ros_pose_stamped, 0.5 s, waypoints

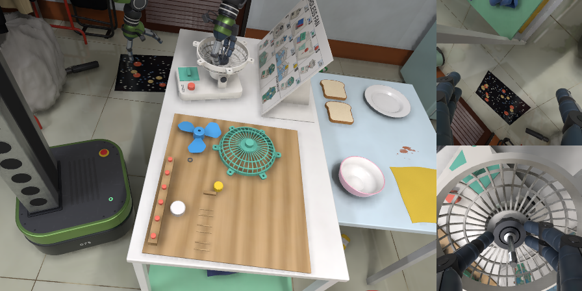R 625 -70 931, 6 2 -100, 75 66 6, 41, tips 0 -30 145, 12 28 146, -12 29 146. L 420 307 719, 37 11 -92, -89 -25 -39, 126, tips 0 75 145, 12 -74 147, -12 -74 147. Base. Camera 258 -885 1578, 28 55 -79, 94 -32 11
right_pose: {position: {x: 0.6249, y: -0.0697, z: 0.9306}, orientation: {x: 0.413, y: 0.910, z: 0.024, w: 0.025}}
right_gripper: {position: 0.0409}
right_thumb: {thumb_x: 0.0000, thumb_y: -0.0296, thumb_z: 0.1454}
right_index: {index_x: 0.0115, index_y: 0.0282, index_z: 0.1465}
right_middle: {middle_x: -0.0115, middle_y: 0.0286, middle_z: 0.1465}
left_pose: {position: {x: 0.4200, y: 0.3074, z: 0.7194}, orientation: {x: -0.781, y: 0.593, z: -0.118, w: 0.157}}
left_gripper: {position: 0.1261}
left_thumb: {thumb_x: 0.0000, thumb_y: 0.0751, thumb_z: 0.1455}
left_index: {index_x: 0.0115, index_y: -0.0740, index_z: 0.1466}
left_middle: {middle_x: -0.0115, middle_y: -0.0740, middle_z: 0.1466}
base: {forward: 0.0000, left: 0.0000, turn_left: 0.000}

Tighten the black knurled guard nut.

right_pose: {position: {x: 0.6255, y: -0.0678, z: 0.9306}, orientation: {x: 0.849, y: 0.528, z: 0.020, w: 0.016}}
right_gripper: {position: 0.0356}
right_thumb: {thumb_x: 0.0000, thumb_y: -0.0266, thumb_z: 0.1446}
right_index: {index_x: 0.0115, index_y: 0.0259, index_z: 0.1455}
right_middle: {middle_x: -0.0115, middle_y: 0.0273, middle_z: 0.1463}
left_pose: {position: {x: 0.4199, y: 0.3072, z: 0.7196}, orientation: {x: -0.781, y: 0.593, z: -0.117, w: 0.158}}
left_index: {index_x: 0.0115, index_y: -0.0741, index_z: 0.1465}
left_middle: {middle_x: -0.0115, middle_y: -0.0741, middle_z: 0.1465}
base: {forward: -0.0007, left: 0.0002, turn_left: 0.001}
